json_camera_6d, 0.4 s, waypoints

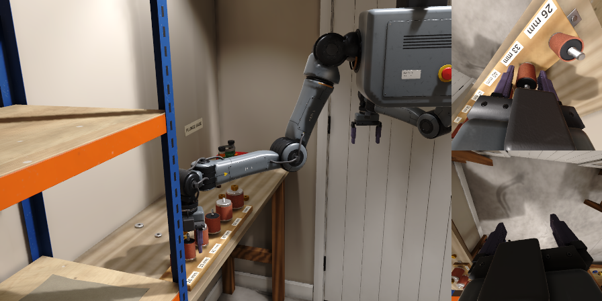R 621 -44 1844, 4 96 27, 99 -1 -11, 94. L -107 289 1222, 4 96 27, -98 9 -17, 51. Base. Camera 668, -4 -96 -27
{"right": {"position": [0.621, -0.044, 1.844], "rotation": [0.099, -0.277, 0.956, 0.994, -0.008, -0.105], "gripper": 0.094}, "left": {"position": [-0.107, 0.289, 1.222], "rotation": [0.187, 0.262, -0.947, -0.982, 0.088, -0.170], "gripper": 0.051}, "base": [0.000, 0.000, 0.000]}

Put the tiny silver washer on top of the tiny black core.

{"right": {"position": [0.621, -0.044, 1.844], "rotation": [0.099, -0.277, 0.956, 0.994, -0.008, -0.105], "gripper": 0.094}, "left": {"position": [-0.113, 0.242, 1.214], "rotation": [0.149, 0.264, -0.953, -0.988, 0.076, -0.133], "gripper": 0.051}, "base": [0.000, 0.000, 0.000]}
